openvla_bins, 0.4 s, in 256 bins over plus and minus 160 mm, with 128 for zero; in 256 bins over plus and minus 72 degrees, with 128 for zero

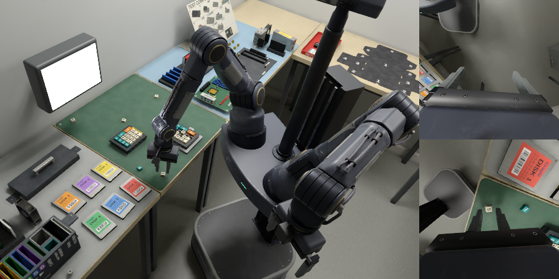R -181 114 1284, -12 69 71, -99 -16 0, 30. L 174 251 763, -11 69 71, 42 68 -60, 110. Base. Camera 1054, 11 -69 -71

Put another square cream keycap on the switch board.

128 135 136 128 127 127 69 128 128 128 128 128 128 255 128 128 128
